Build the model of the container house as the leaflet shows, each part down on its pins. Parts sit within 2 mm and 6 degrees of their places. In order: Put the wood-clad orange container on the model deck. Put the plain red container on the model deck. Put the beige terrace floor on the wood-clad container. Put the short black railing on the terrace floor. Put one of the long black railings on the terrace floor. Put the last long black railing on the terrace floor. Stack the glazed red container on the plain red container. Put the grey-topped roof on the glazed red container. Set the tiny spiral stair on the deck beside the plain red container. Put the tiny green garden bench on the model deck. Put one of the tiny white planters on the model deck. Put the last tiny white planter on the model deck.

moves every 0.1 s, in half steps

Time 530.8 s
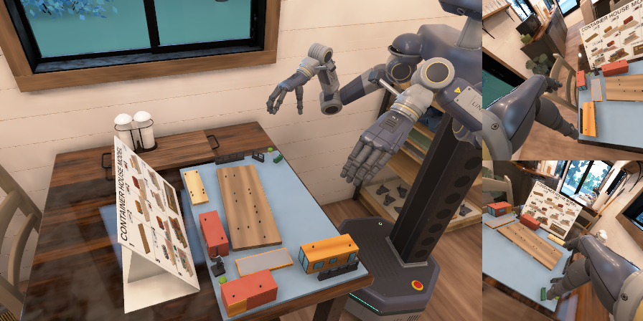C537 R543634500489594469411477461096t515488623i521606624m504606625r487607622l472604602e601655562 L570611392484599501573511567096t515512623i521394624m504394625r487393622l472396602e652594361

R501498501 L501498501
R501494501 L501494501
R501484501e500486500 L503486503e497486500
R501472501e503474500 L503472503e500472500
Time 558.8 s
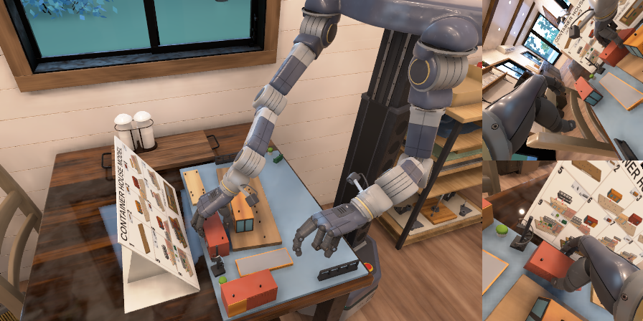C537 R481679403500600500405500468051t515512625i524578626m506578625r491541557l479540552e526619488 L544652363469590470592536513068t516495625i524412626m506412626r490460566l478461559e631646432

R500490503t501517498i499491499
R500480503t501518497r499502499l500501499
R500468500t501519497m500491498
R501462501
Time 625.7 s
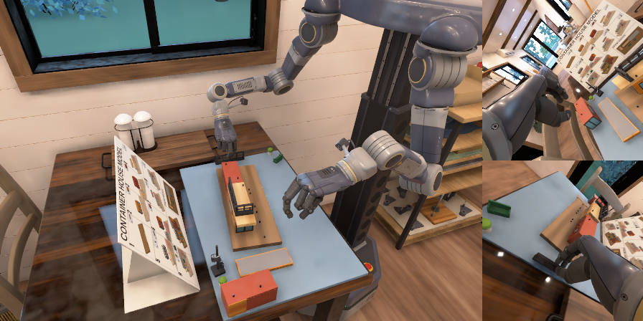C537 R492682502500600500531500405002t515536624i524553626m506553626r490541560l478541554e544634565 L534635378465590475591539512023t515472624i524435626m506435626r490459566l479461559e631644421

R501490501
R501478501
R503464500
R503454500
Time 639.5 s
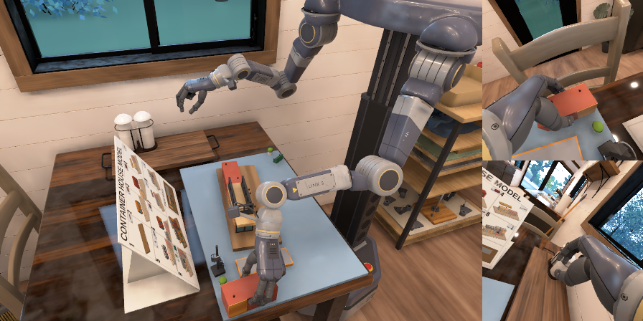C537 R453634503457590490412456483018t515530625i524564626m506563626r490540566l479539559e548636563 L508680357463592486465500594050t515485624i524420625m506420625r490460559l479460553e593633410

L501498501t501482497i499510499m500510498l500499498
L501490501t501483497m500509498
L501482501r500499498
L503466500t501481497m500510498l500499499
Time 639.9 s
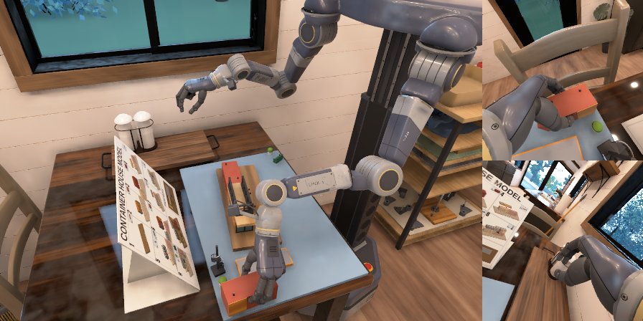C537 R453635503457590490412456483018t515530625i524564626m506563626r490540566l479539559e548636563 L508678357463592486465500594051t515486624i523420625m506420625r490458557l479459552e593633410

L503456500t501478497i499511499m500511498r499499499
L503456500t501477496i499512499r499499499
L503464500m500512497
L501476501
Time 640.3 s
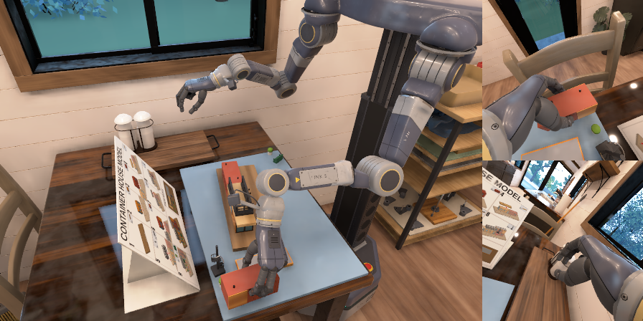C537 R453634503457590490412456483018t515530625i524564626m506563626r490540566l479539559e548636563 L508670357463592486465500594051t515485624i523420626m506420625r490457556l478459551e593632409

L501488501
L501494501
hold
hold
L501482501
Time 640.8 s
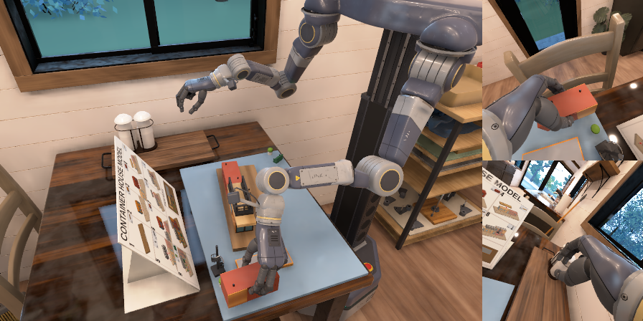C537 R453634503457590490412456483018t515530625i524564626m506563626r490540566l479539559e548636563 L508669357463592486465500594051t515485624i523420626m506420625r490457556l478459551e593632409

L502464507500502500500
L501444520500508500500t502478496m499511497
L500434533500514500500e504498493
L496434554499524501500e508502497
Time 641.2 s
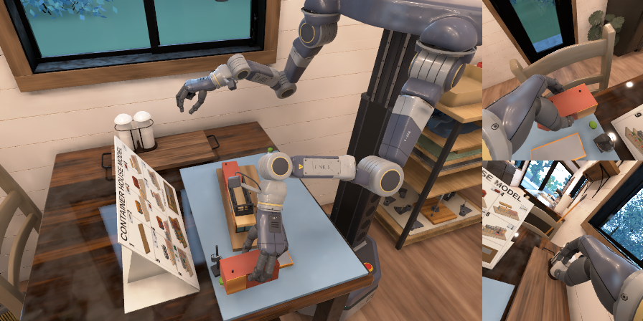C537 R453635503457590490412456483018t515530625i524564626m506563626r490540566l479539559e548636563 L507658361463592488470500596051t515486624i523420626m506420625r490457556l478459551e593632408

L494442571500534500500e513508504
L493454581500540500500e514512508
L493466581500542500500e516512509
L492476582500544500500e516512509
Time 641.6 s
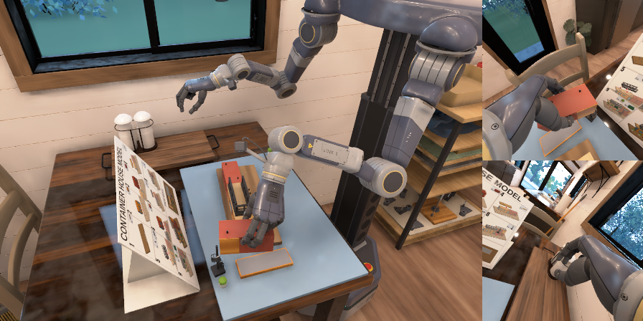C537 R453634503457590490412456483018t515530625i524564626m506563626r490540566l479539559e548636563 L505648378461592499498500600051t515486624i523420626m506420625r490457556l478459551e597634410

L492480582500544500500e514512508
L493484584500544500500e512510508
L493486584500544500500e510508507
L492488585500544500500
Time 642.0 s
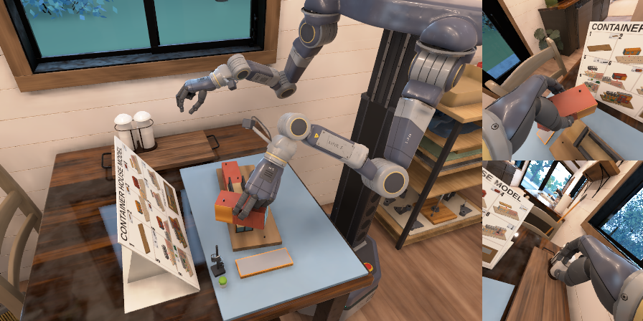C537 R453634503457590490412456483018t515530625i524564626m506563626r490540566l479539559e548636563 L503645397463592512532501595051t515486624i523420626m506420625r490457556l478459551e599636412

L491490584501544501500
L491490584501546501500
L491488584500544500500
L493488584500544500500
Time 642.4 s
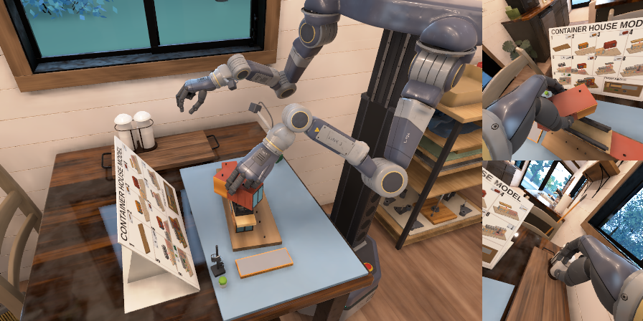C537 R453634503457590490412456483018t515530625i524564626m506563626r490540566l479539559e548636563 L500643416469592524562500579051t515486624i523420626m506420625r490457556l478459551e599637413

L492488585501544501500
L491492584501544501500e486490492
L491494584500544500500e481486491
L491496584500544500500e479488497
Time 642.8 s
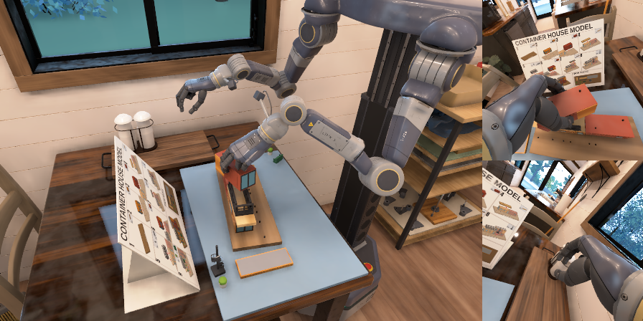C537 R453634503457590490412456484018t515530625i524564626m506563626r490540566l479539559e548636563 L498642435479592533584500554051t515486624i523420626m506420625r490457556l478459551e596635412

L491500587501542501500e476488500
L491512590501538501500
L489520591499534501500
L493532575500526500500
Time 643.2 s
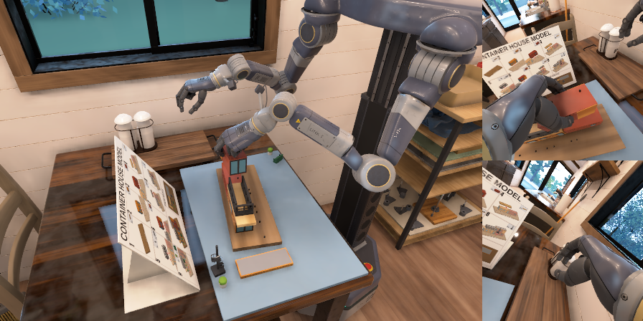C537 R453635503457590490412456484018t515530625i524564626m506563626r490540566l479539559e548636563 L495644455489592537596500526051t515486624i523420626m506420625r490457556l478459551e590633413

L496540554501514501500
L501544528501506501500
L502540510
L501530501
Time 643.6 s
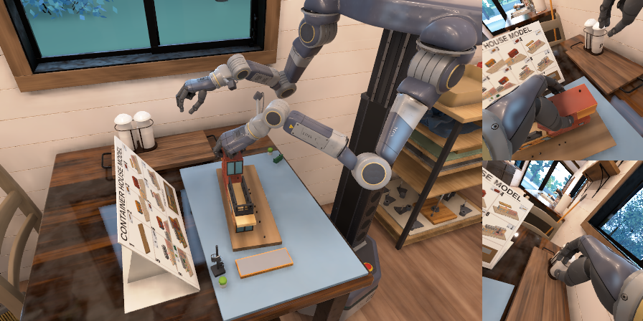C537 R453635503457590490412456484018t515530625i524564626m506563626r490540566l479539559e548636563 L494654463492592538598500519051t515486624i523420626m506420625r490457556l478459551e591634416

L504522498
L504514493
L504508490
L504502490
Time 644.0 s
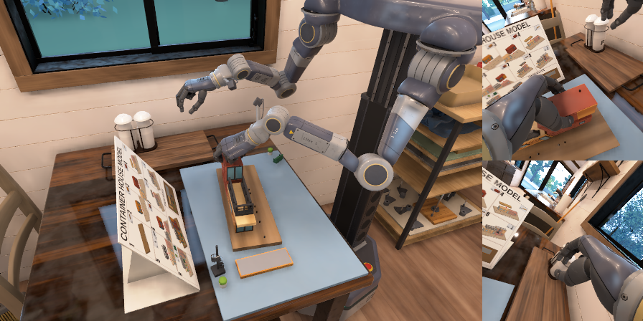C537 R453635503457590490412456483018t515530625i524564626m506563626r490540566l479539559e548636563 L494658462492592538598500519051t515486625i523420626m506420625r490457556l478459551e593636417

L505500491
hold
hold
hold
L504500496500502500500
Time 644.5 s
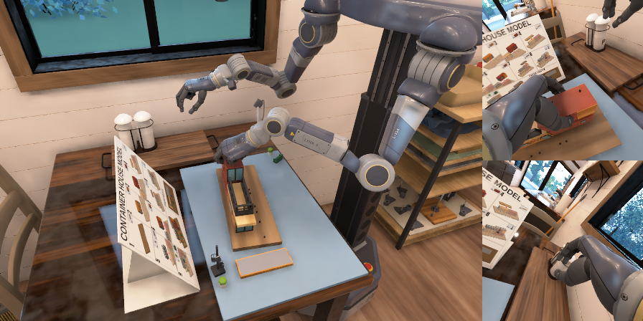C537 R453635503457590490412456484018t515530625i524564626m506563626r490540566l479539559e548636563 L494658461492592539598500519051t515486624i523420626m506420625r490457556l478459551e594636417

L507502490503504500500
L507504493
L506506497
L503508500
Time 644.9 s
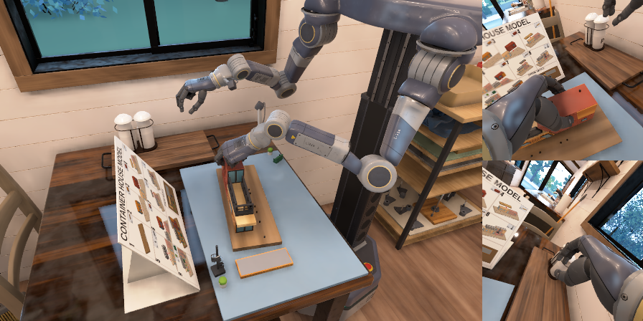C537 R453635503457590490412456483018t515530625i524564626m506563626r490540566l479539559e548636563 L495659460493591540598500517051t515486624i523420626m506420625r490457556l478459551e595637417

L503508500
L503510500
L503510500t500477496
hold
Lt500476495m500511498
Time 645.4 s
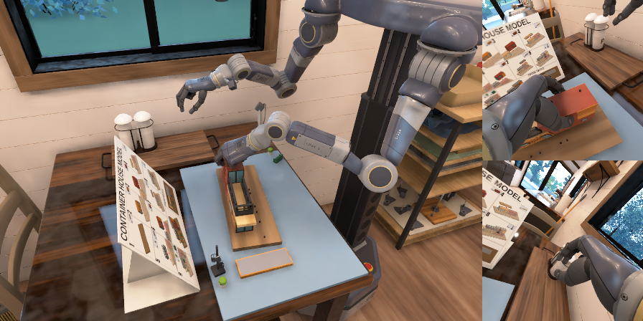C537 R454634503457590490412456483018t515530625i524564626m506563626r490540566l479539559e548636563 L495660460492591540598501517050t516486624i523420626m506420625r490457556l478459551e595637417

hold
hold
L503502500
L503496500
L503492500
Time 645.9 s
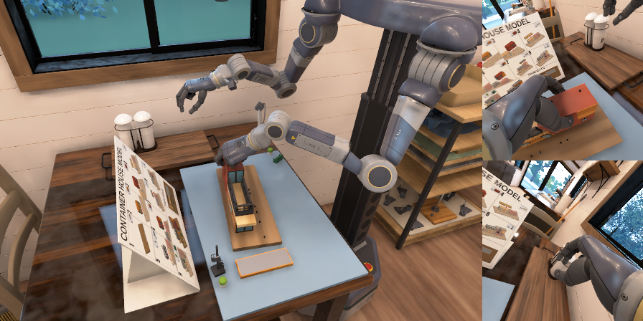C537 R453635503457590490412456484018t515530625i524564626m506563626r490540566l479539559e548636563 L495659460493591540598500517050t515485624i523420626m506420625r490457556l478459551e595637417

L503488500e494494492
L503488500
L504492498t501478496
hold
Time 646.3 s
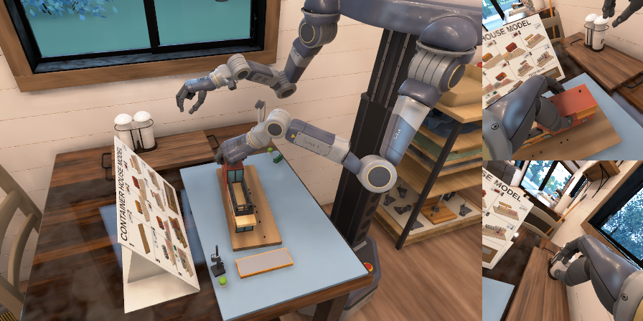C537 R453634503457590490412456483018t515530625i524564626m506563626r490540566l479539559e548636563 L495658460493591540598500518051t514485624i523420626m506420625r490457556l478459551e594636416

hold
hold
L503500503499500499500
L502502504497498500500
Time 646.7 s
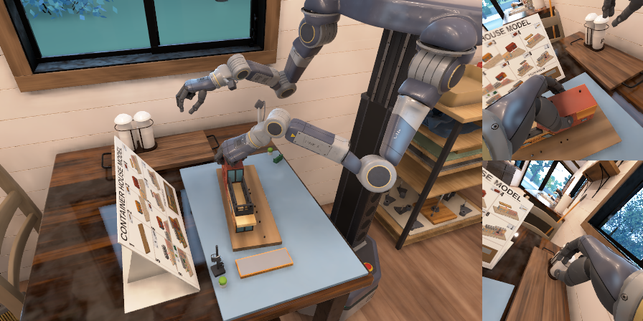C537 R453635503457590490412456483018t515530625i524564626m506563626r490540566l479539559e548636563 L495658460493592539598500518051t514485624i523420626m506420625r490457556l478459551e594636416

L502506504t502479497i500511499m500511498
L503508503500498500500
L503508500
L504506498
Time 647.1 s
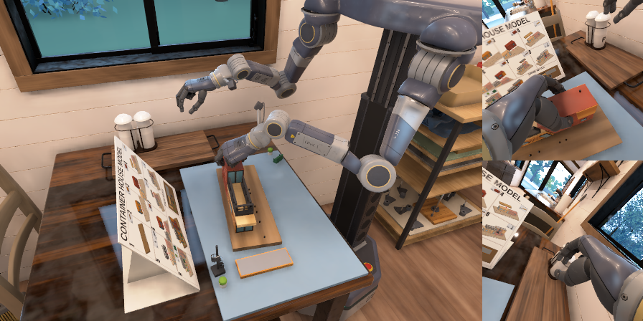C537 R453635503457590490412456484018t515530625i524564626m506563626r490540566l479539559e548636563 L495660461493592539598500519051t514486624i524420626m506420625r490457556l478459551e595636416

L503506500
L503502500
hold
Lt503479496i499510498
hold
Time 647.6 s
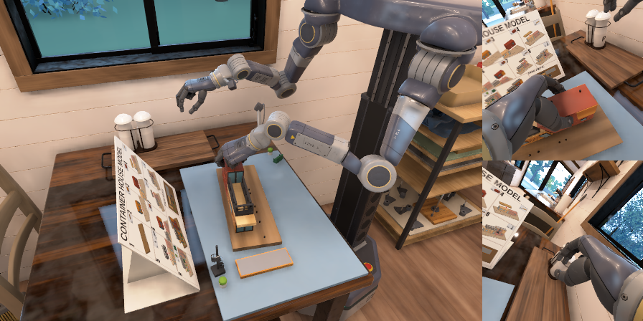C537 R453635503457590490412456484018t515530625i524564626m506563626r490540566l479539559e548636563 L495661461493592539598500519051t514486624i524420626m506420625r490457556l478459551e595637417

hold
hold
Lt502483498i499508499m500508498
Lt500494500i500503500m500503500
Lt500501500i500499500m500499500
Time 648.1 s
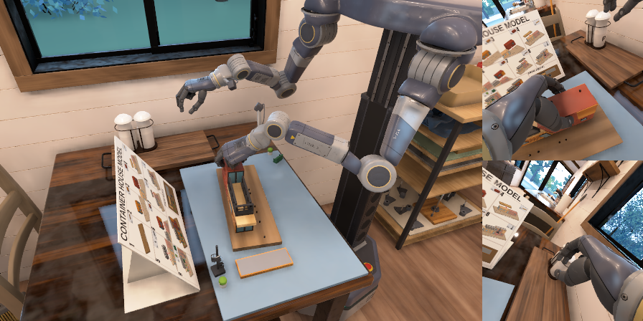C537 R453635503457590490412456484018t515530625i524564626m506563626r490540566l479539559e548636563 L495661461493592539598500519052t515487625i524419625m506419626r490457556l478459551e595637417

Lt500502500i500498500m500498500
L503498500t500503500i500497500m500497500
Lt500504500i500496500m500496500
Lt500507500i500493500m500494500r500500503l500500503
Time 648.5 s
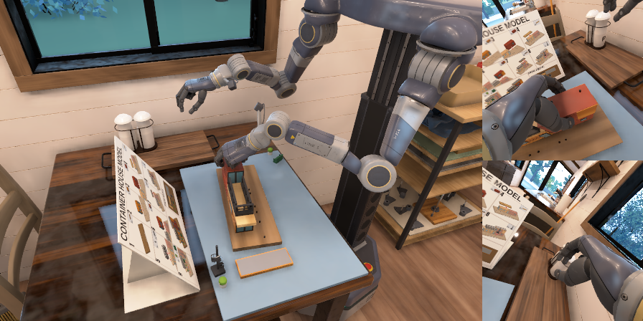C537 R453634503457590490412456484018t515530625i524564626m506563626r490540566l479539559e548636563 L495661461493592539598500519060t515490625i524415625m506415626r490457556l478459551e595637417

Li500496500r500501504l500501503
Rt500498500i500501500m500502500 Li500498500r500502507l501502506
Rt500490500i500510500m500510500 L503488494t500501500r500501504l500501504
Rt500482500i500518500m500518500 L505474488r500499504l500500503
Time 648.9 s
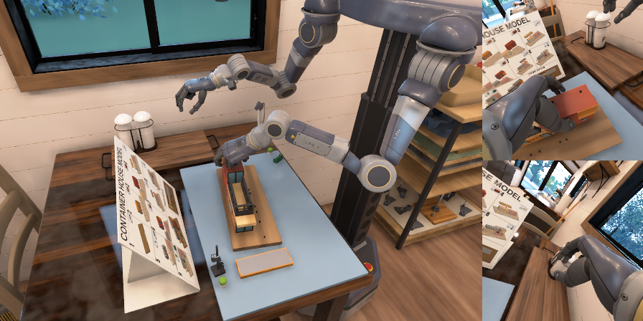C537 R453635503457590490412456484029t515525625i524569626m506569626r490540566l479539559e548636563 L495659460493592539598500519068t515495625i524412625m506412626r490459562l478460557e595636416

Rt500478500i500521500m500520500 L508460480r500500502l500500502
R504498498i500515500m500515500 L510452471499500501500r500500502
R508500488m500508499e496500499 L521454454494500503500
R516502474e497502492 L536460432490498505500r500501501l501500501
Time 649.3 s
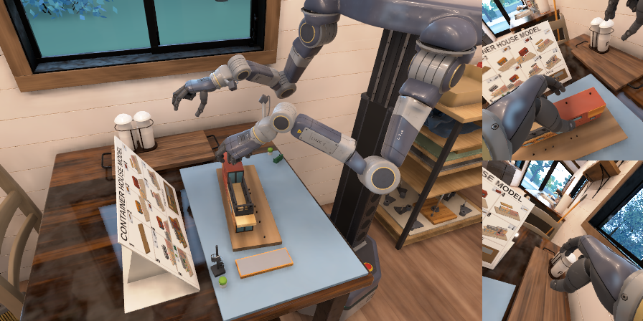C537 R454635502457590490412456484066t515506625i524587626m506587625r490540566l479539559e548636563 L498650452491593536598502519068t515495625i524412625m506412626r490459565l478460558e595636414

R528506455503496500500e495508482 L541470426483498512500r500501501
R539508438504492498500e492510476 L540478431475496518500
R544512423506486497500e482506478 L537484439473496521500r500500501l500501501
R549514415508478497500e472498483 L535488445473496521500
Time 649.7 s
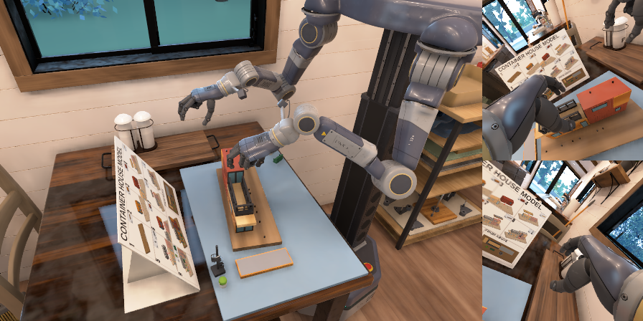C537 R462637487459591490413458474067t515506625i524587626m506588625r490540566l479539559e546638558 L506645436477596518596519520068t515495625i524412625m506412626r490460566l479461560e607640414

R552514412508470497500 L535490445473494521500
R550512413508464497500 L536490441473494521500
R549514415507458498500 L541488432472496518500
R549514415503458500500e467484500 L545488422475496515500
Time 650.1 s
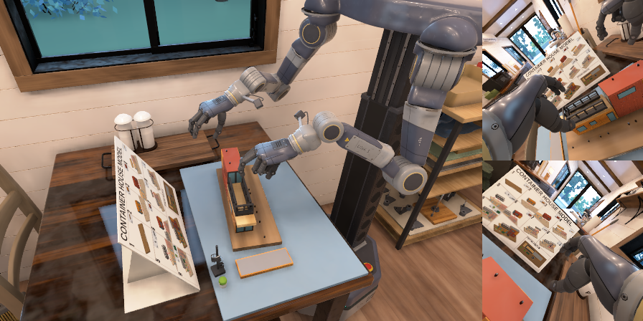C537 R473641468464592484423462449067t515506625i524587626m506588625r490540566l479539559e540637556 L514643421463593498591536518068t515495625i524412625m506412626r490460566l478461560e621646425

R549514415499458501500e467484500 L548488413479496508500
R549514415497458503500 L547488410483496501500
R550516413499458504500 L546488409487498496500
R550514413499458504500 L546486406491498492500
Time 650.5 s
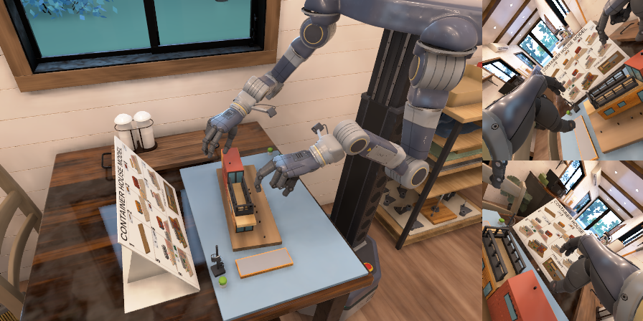C537 R485644448469591473444460427067t515506625i524587626m506588625r490540566l479539559e532634554 L524640401463592486591539516068t515495625i524412625m506412626r490460566l478461560e627647433

R550514413502458504500e445474477 L547486408491496489500e501494455
R550514413506458505500e435466467 L546486409488496489500
R550514413510460504500e425456452 L546488409484498494500
R548512413514460502500 L547488410483498498500
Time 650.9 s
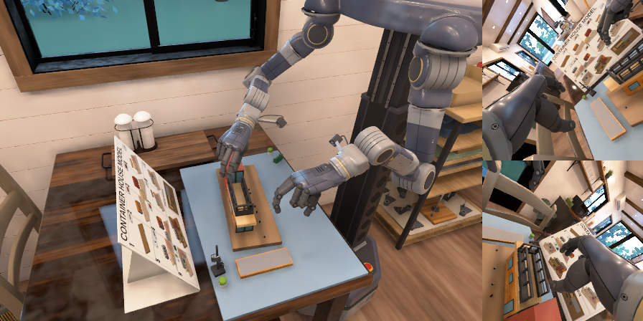C537 R496648429476592470471464412067t515506625i524587626m506588625r490540566l479539559e519626546 L535638380469592477593534514068t515495625i524412625m506412626r490460566l478461560e628645425

R546512415520460499500 L544488420486496501500
R546512415523462496500 L538488432490498502500
R545514416525462493500 L530492446493500502500
R545514416528462490500 L522494458
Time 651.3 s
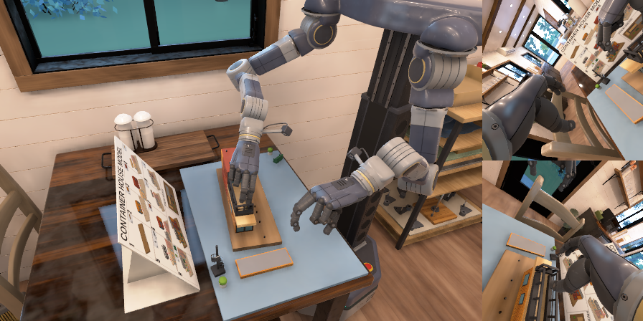C537 R506651410486597483498482402067t515506625i524587626m506588625r490540566l479539560e504611526 L542636366469590470592536513068t515495625i524412625m506412626r490460566l478461560e630645422

R542516416526464489500 L515496473
R545520416525464488500 L511496485
R546528418519468488500
R548536419512474490500e551490386 L501498501
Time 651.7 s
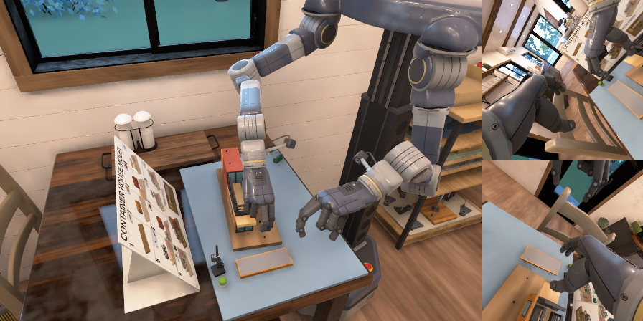C537 R516657392497600498522499402067t515506625i524587626m506588625r490540566l479539560e506601499 L544635363469590470592536513068t515495625i524412625m506412626r490460566l478461560e630644420

R540552433507482493500e557502409
R528566452501490496500
R515576478
R504576498
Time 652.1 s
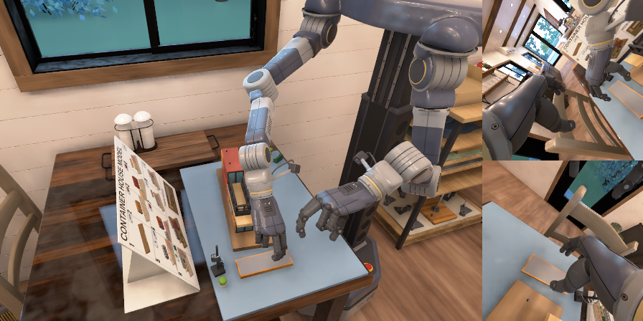C537 R522671383500600500529500404067t515506625i524587626m506588625r490540566l479539560e518604483 L544635363469590470592536513068t515495625i524412625m506412626r490460566l478461560e630644420

R500566506
R499552504
R500538503
R503526503
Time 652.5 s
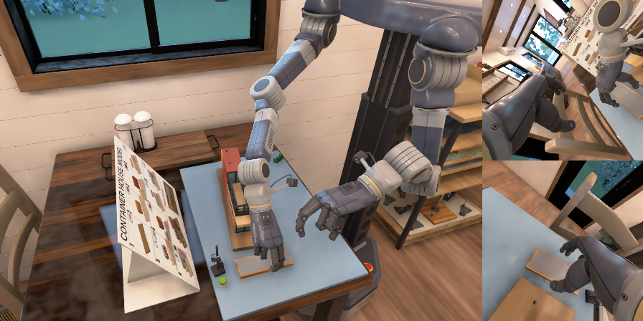C537 R521682383500600500528500404067t515506625i524587626m506588625r490540566l479539560e524609481 L544635363469590470592536513068t515495625i524412625m506412626r490460566l478461560e630644420

R500516503
R500508503500500500500
R500502503
hold
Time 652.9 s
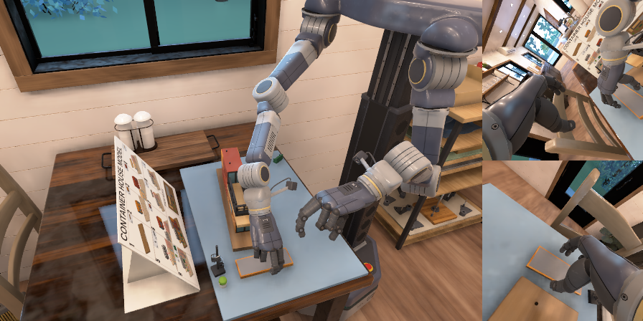C537 R521684383500600500528500404067t515506625i524587626m506588625r490540566l479539560e526609479 L544635363469590470592536513068t515495625i524412625m506412626r490460566l478461560e630644420

R502498504
hold
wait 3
R502496504
R500496506 L500498506
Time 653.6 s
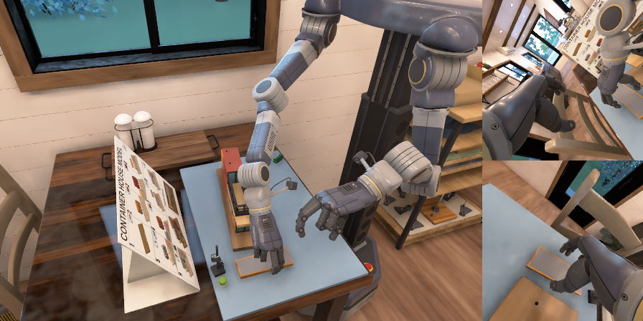C537 R521684383500600500528500404067t515506625i524587626m506588625r490540566l479539560e526610480 L544635363469590470592536513068t515495625i524412625m506412626r490460566l478461560e630644420

hold
R500498506
hold
hold
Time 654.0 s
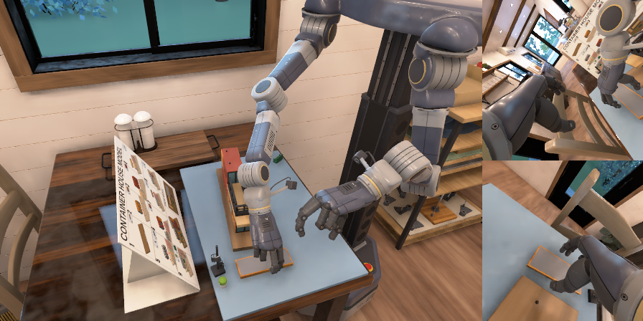C537 R521684383500600500528500404067t515506625i524587626m506588625r490540566l479539560e525610480 L544635363469590470592536513068t515495625i524412625m506412626r490460566l478461560e630644420

R500512503
R497524503
R499522504
R502512504
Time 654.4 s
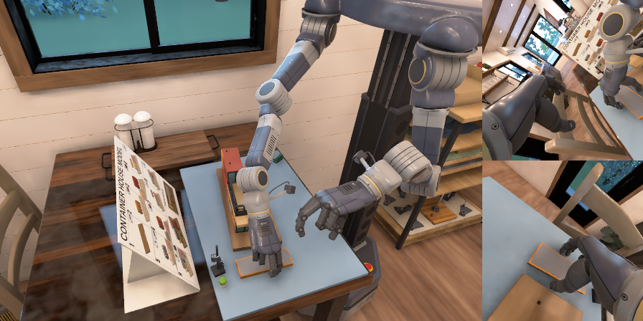C537 R521689383500600500528500404067t515506625i524587626m506588625r490540566l479539560e528610478 L544635363469590470592536513068t515495625i524412625m506412626r490460566l478461560e630644420

R502504504
R502500504
hold
R502498504
Rt500503500i500498500m500496501
Rt500511500i500490500m500489501
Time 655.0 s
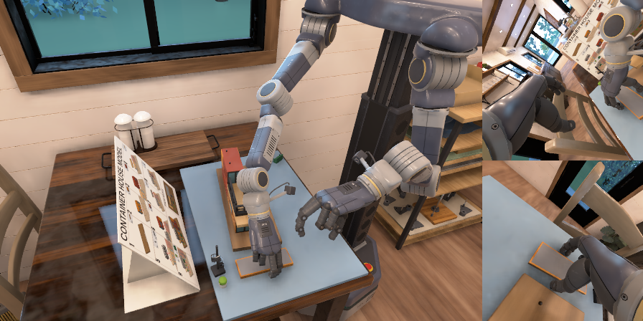C537 R521689383500600500528500404067t515506625i524587626m506587625r490540566l479539560e529611478 L544635363469590470592536513068t515495625i524412625m506412626r490460566l478461560e630644420

Rm500489500
Rt501500500i500501500m500499500
Rt501507499i499499499m500498498r500500499l500500499
Rt502521497i499493499m500492498r500500497l500500497
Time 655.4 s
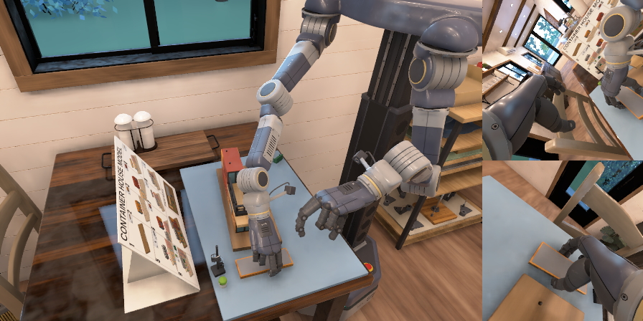C537 R521689383500600500528500404055t515512625i524583626m506582625r490540566l479539559e529611478 L544635363469590470592536513068t515495625i524412625m506412626r490460566l478461560e630644420

Rt502532493i499485498m500485496
Rr500500497
R503498503500500500500t502532492i499482497m500482496r500500497l501501498
Rt502530493l501501498
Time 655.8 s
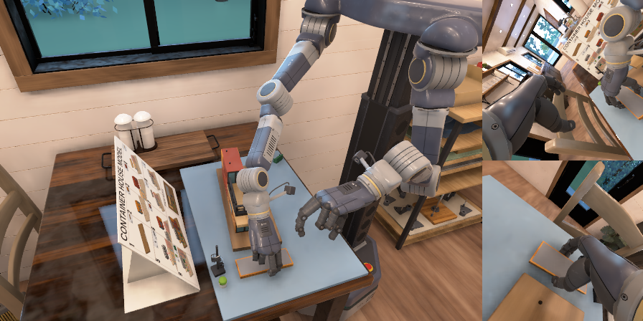C537 R521689383500600500528500404050t515515624i524581625m506580625r491540562l479540556e529610478 L544635363469590470592536513068t515495625i524412625m506412626r490460566l478461560e630644420

Rt502528494i499484498m499483497r500500497l501501498
Rt502526494i499487498m499485497r500500497l500500498
Rt501524495i499489498m499488497l500500498
Rt501521496i499490499m500489498r499501497l500500498
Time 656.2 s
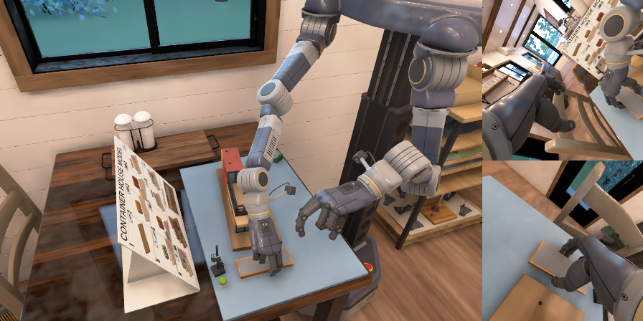C537 R521689383500600500528500404051t515514624i524580625m506580625r491540559l479540553e529610478 L544635363469590470592536513068t515495625i524412625m506412626r490460566l478461560e630644420

Rt501519497i499491499m500490498l500501498
Rt501518497i499492499
Rm500491498r500501499l500501499
R500496503m500490498r500502499
R500490503t501520497i500491499
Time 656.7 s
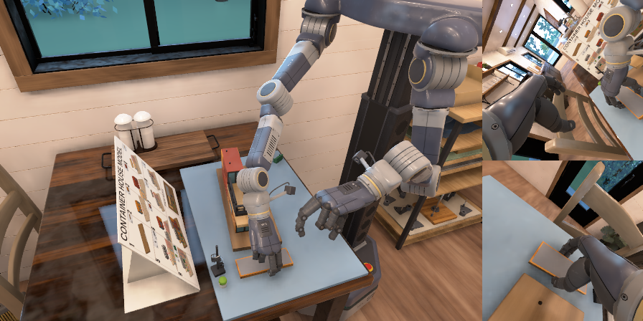C537 R521689383500600500528500404051t515514624i523580625m507580625r490542556l478542551e529610478 L544635363469590470592536513068t515495625i524412625m506412626r490460566l478461560e630644420

R500480503t501521496i499490499m499489497
R502468504t501522496
R502456504e471484514
R502446504i500489499m500488498
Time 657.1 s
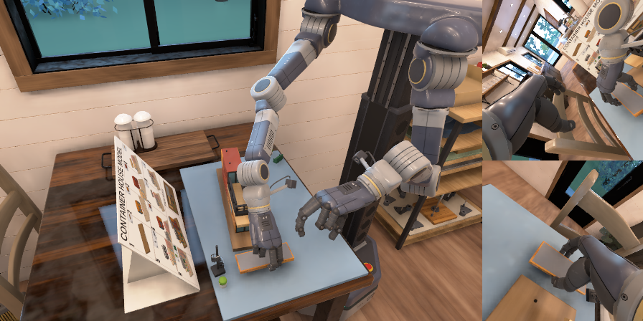C537 R521682383500600500528500404051t515514624i523580625m506580625r490543556l478542551e524609480 L544635363469590470592536513068t515495625i524412625m506412626r490460566l478461560e630644420

R502442504t501523496
R502450504
R501464501
R501476501
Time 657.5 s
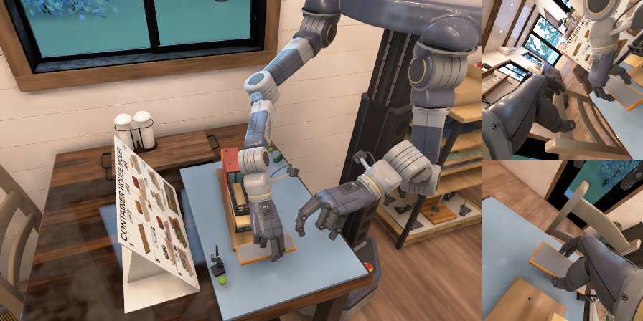C537 R521672383500600500528500404051t515514624i524580625m506580626r490543556l478542551e519605483 L544635363469590470592536513068t515495625i524412625m506412626r490460566l478461560e630644420

R500486503t502521496i499490499
hold
hold
hold
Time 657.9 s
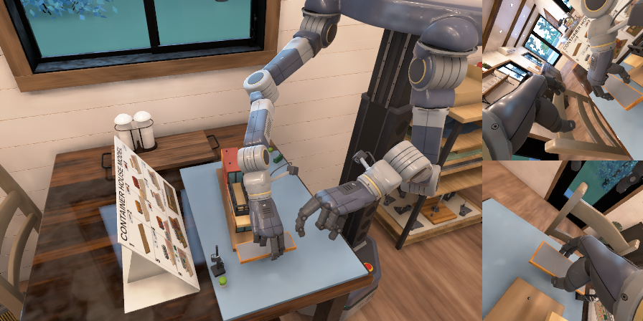C537 R521671383500600500528500404051t516514624i524580625m506579626r490543556l478542551e518605483 L544635363469590470592536513068t515495625i524412625m506412626r490460566l478461560e630644420

R500482506500502500500 L493506513
R499464510499504499500 L487516523501504501500
R495448520495508493500 L480520530507512504500
R493440529491514486500e459494550 L477524533512520505500
